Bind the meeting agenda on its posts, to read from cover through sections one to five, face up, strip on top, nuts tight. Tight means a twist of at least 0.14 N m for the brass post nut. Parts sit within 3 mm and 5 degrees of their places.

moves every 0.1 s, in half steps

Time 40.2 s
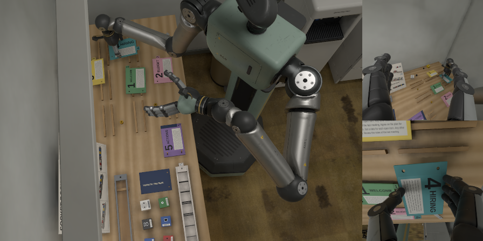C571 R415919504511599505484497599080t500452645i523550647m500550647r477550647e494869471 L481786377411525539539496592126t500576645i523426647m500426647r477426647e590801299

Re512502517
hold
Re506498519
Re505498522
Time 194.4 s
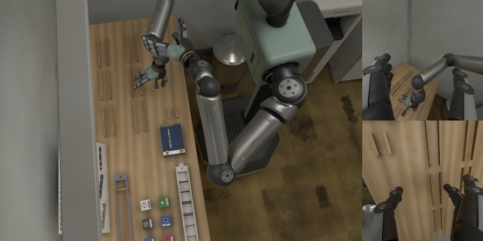C571 R464909444477597489403476494101t500441649i523583643m500560650r477582643e490824522 L485786436446525581583496556126t500576645i523426647m500426647r477426647e534801312

Rt500483496m500514497
Rt500491497m500508498
hold
Rt500498499
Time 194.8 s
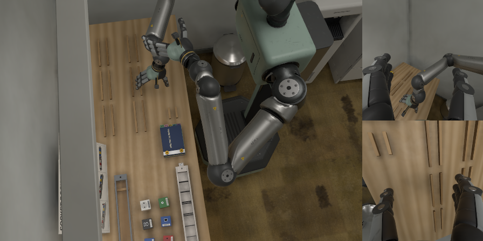C571 R464909444477597489403476494126t500425646i523574646m500574647r477574646e490824522 L485786436446525581583496556126t500576645i523426647m500426647r477426647e534801312

R503498499500498500500t500499499
R504498496500494500500
R504500491502488501500
R505500485502482501500
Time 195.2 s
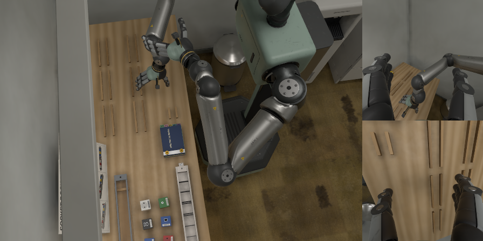C571 R465909443477597488404476489126t500424645i523574647m500574647r477574646e490824522 L485786436446525581583496556126t500576645i523426647m500426647r477426647e534801312

R508500479502476501500
R510500476502470501500
R512502472502466501500e490494484
R513502469504460502500e488494483
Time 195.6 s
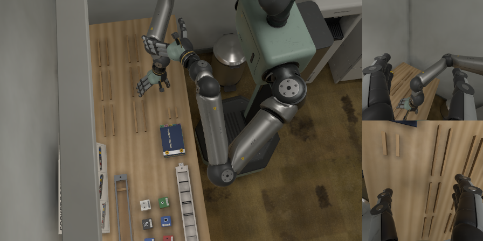C571 R467910437480597485408476468126t500424645i523574647m500574647r477574646e489824519 L485786436446525581583496556126t500576645i523426647m500426647r477426647e534801312

R512500466503454504500e489494481
R514502462503450504500e488494479
R515502461502446505500e489494477
R517500457501442507500e489494477
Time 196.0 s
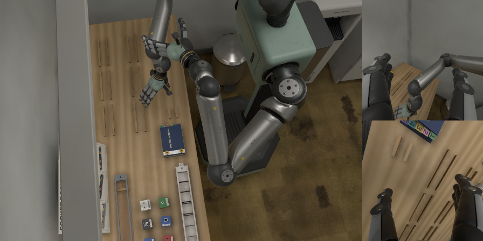C571 R469910429484596479428474435126t500424645i523574647m500574647r477574646e487823515 L485786436446525581583496556126t500576645i523426647m500426647r477426647e534801312

R517500457501440507500e487494476
R517500457502436510500e487492473
R520500456501432512500e488492470
R518498455501432512500e489490472
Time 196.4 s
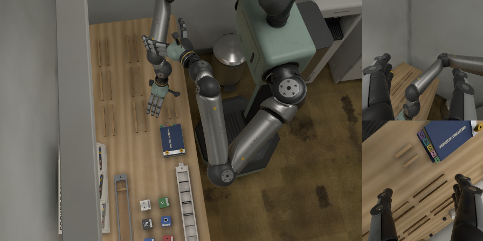C571 R473911419488596473469471410126t500424645i523574647m500574647r477574646e484821509 L485786435446525581583496556126t500576645i523426647m500426647r477426647e534801312

R519498453500430513500e489492472
R520500456499428515500e489490472
R519498458496428516500e489488472
R519498458496428518500e489486472
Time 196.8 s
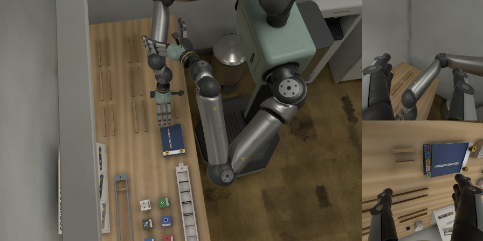C571 R477911409494594467523469408126t500424645i523574647m500574647r477574646e482819503 L485786435446525581583496556126t500576645i523426647m500426647r477426647e534801312

R517498462496430521500
R518496464496432521500
R516496468497436519500
R516498468495436520500
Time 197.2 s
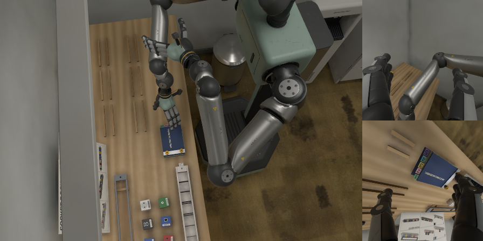C571 R481910400499592462570474434126t500424645i523574647m500574647r477574646e480816496 L485786435446525581583496556126t500576645i523426647m500426647r477426647e534801312

R515498470495440520500
R513496473495444520500
R512496477496448518500
R511498479496452518500
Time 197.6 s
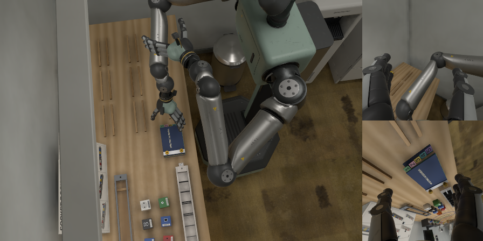C571 R484910394503591458594484471126t500424645i523574647m500574647r477574646e479813492 L485786435446525581583496556126t500576645i523426647m500426647r477426647e534801312

R509496482496458516500
R510498485496462513500
R509496487496466513500
R506498492496474512500
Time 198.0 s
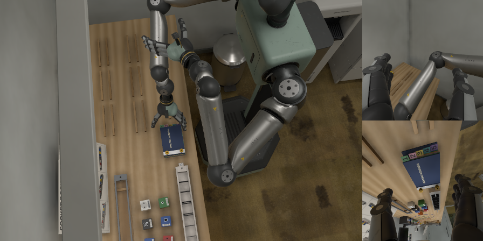C571 R485910390505590456600495501126t500424645i523574647m500574647r477574646e478811488 L485786435446525581583496556126t500576645i523426647m500426647r477426647e534801312

R505498494498480508500
R505498494497484505500
R504498496498490504500
hold
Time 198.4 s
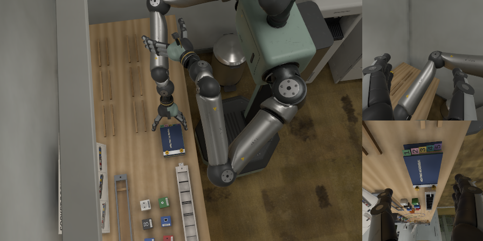C571 R486910388506589455599500513126t500424645i523574647m500574647r477574646e478811487 L485786435446525581583496556126t500576645i523426647m500426647r477426647e534801312

hold
R501498503
hold
L501498503501500498500
L501496503504498496500
L500494504508496493500
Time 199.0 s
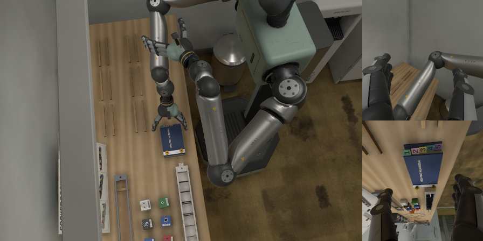C571 R486910389506589455599500513126t500424645i523574647m500574647r477574646e478810487 L485786435446524581582494556126t500576645i523426647m500426647r477426647e534801312

L500492504512496488500
L499492506516494486500
L499492506517492484500
L497490505521492481500
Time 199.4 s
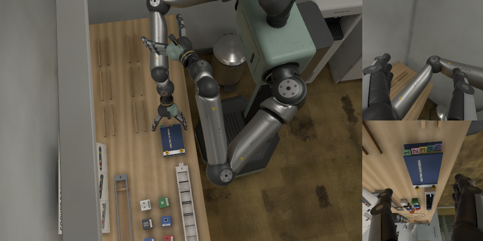C571 R486910388506589455599500513126t500424645i523574647m500574647r477574646e478810487 L484784436445521581578479559126t500576645i523426647m500426647r477426647e533803313

L495486506524492478500
L493484505528490476500e496528513
L494486504531490473500e499532515
L493484505534490468500e497530510
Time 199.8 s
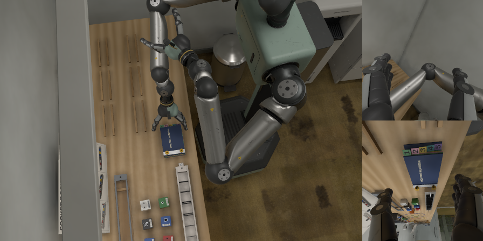C571 R486910389506589455599500513126t500424645i523574647m500574647r477574646e478810487 L482781437443514581568453557126t500576645i523426647m500426647r477426647e533808315

L489482504537488465500e496530516
L488482501540488464500
L489482499544488461500
L486482497547488459500
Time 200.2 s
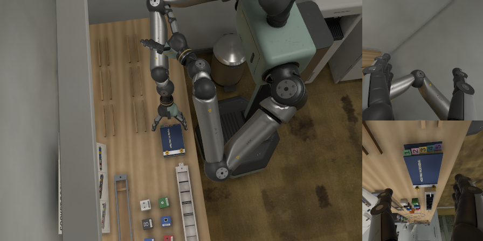C571 R486910389506589455599500513126t500424645i523574647m500574647r477574646e478810487 L479777437438506578545421542126t500576645i523426647m500426647r477426647e532814318

L485480495551488456500
L484484492554490455500e505544522
L481484488556490454500e505548525
L479486485561488450500
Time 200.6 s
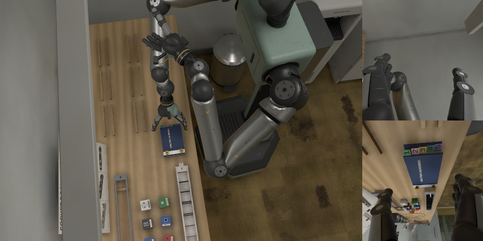C571 R486910389506589455599500513126t500424645i523574647m500574647r477574646e478811487 L474773435433497574511401507126t500576645i523426647m500426647r477426647e533822323

L478486482565488450500
L478490480568490449500
L477492475569490447500
L474496471574490445500
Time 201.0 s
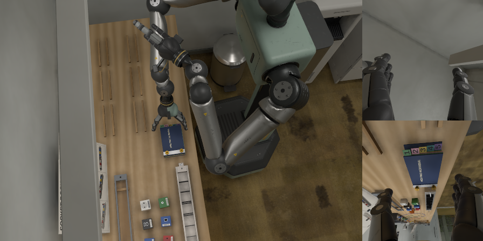C571 R486910389506589455599500513126t500424645i523574647m500574647r477574646e478810487 L468771430424490564474414456126t500576645i523426647m500426647r477426647e534831328

L473500469575490448500
L473504464577492449500
L473508460580490448500
L474516458581490449500
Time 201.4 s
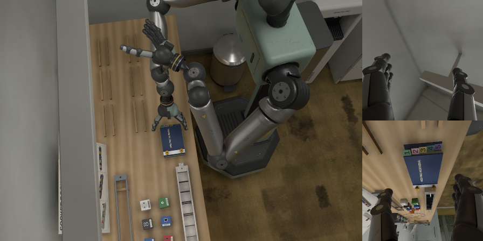C571 R486910389506589455599500513126t500424645i523574647m500574647r477574646e478810487 L462772421415488552454469417126t500576645i523426647m500426647r477426647e537841335

L475522456583490450500e522542533
L476526454585488451500e521536530
L477532453587486452500e523536534
L479538452588484454500e527536536
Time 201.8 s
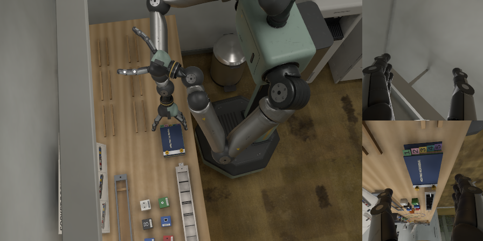C571 R486910389506589455599500513126t500424645i523574647m500574647r477574646e478810487 L455778410408492537463543417126t500576645i523426647m500426647r477426647e542850343

L480544450587482456500e529536537
L484548452586482458500e527532536
L487552449587480460500e530530535
L491558451588476461500e530530533
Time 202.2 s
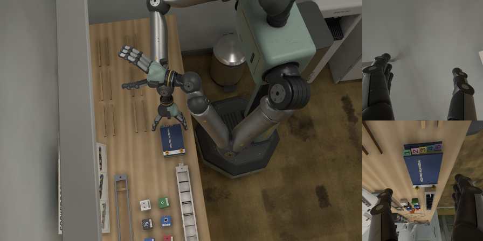C571 R486910389506589455599500513126t500424645i523574647m500574647r477574646e478810487 L451789399403503522495592462126t500576645i523426647m500426647r477426647e549857351

L495564453588474463500e530528533
L498564454584474466500e530524533
L502568456583472468500e531522531
L506570456580468469500e530520529
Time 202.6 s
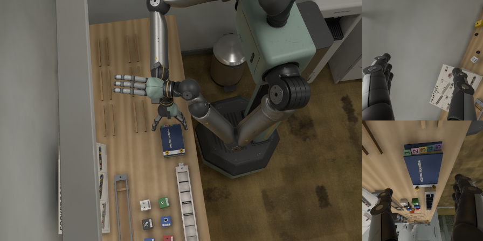C571 R486910389506589455599500513126t500424645i523574647m500574647r477574646e478810487 L450804388402519510521593529126t500576645i523426647m500426647r477426647e557863359

L511572461575468470500e529518528
L514576462575466470500e530514526
L517586457571462469500e532514521
L523612444569454465500e545516518
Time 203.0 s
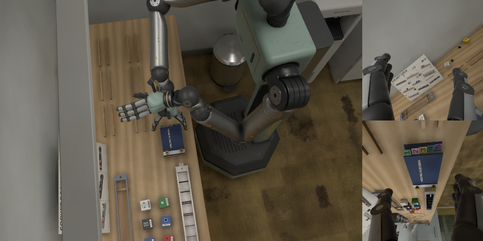C571 R486910389506589455599500513126t500424645i523574647m500574647r477574646e478810487 L452822379407538501524555580126t500576645i523426647m500426647r477426647e564867366

L536642428565448459500e559520512
L549652419563442460500e564516510
L561648418560438465500e566512506
L565628423550440471500e562510506
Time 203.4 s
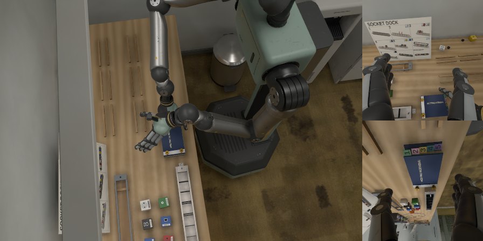C571 R486910389506589455599500513126t500424645i523574647m500574647r477574646e478810487 L462855362424564491493506600126t500576645i523426647m500426647r477426647e579871371

L571620433546442474500e557508511
L576610442541444476500e555504510
L577600449536448478500
L575588457529450481500
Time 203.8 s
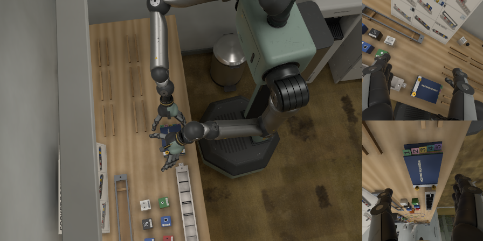C571 R486910389506589455599500513126t500424645i523574647m500574647r477574646e478810487 L478880348442580487452480585126t500576645i523426647m500426647r477426647e591872377

L573578465524454483500
L570566468520460483500
L563556473516466486500
L555546478512470488500
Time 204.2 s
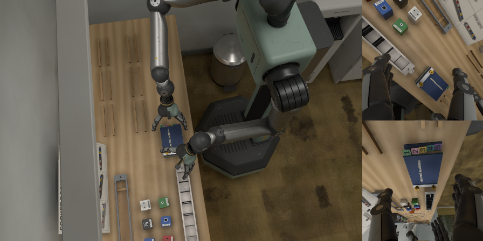C571 R486910388506589455599500513126t500424645i523574647m500574647r477574646e478810487 L493896341456589485426474562126t500576645i523426647m500426647r477426647e600872377

L546536487511476492500
L538528492508482493500
L525518495505488494500
L513508496502494496500
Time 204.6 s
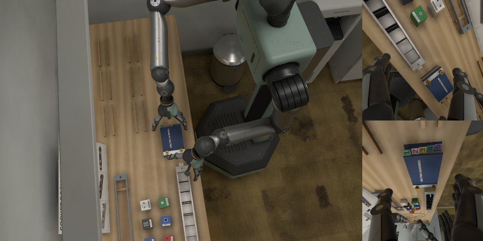C571 R486910389506589455599500513126t500424645i523574647m500574647r477574646e478810487 L501903339463592485416475549126t500576645i523426647m500426647r477426647e604871379

hold
hold
hold
hold
hold
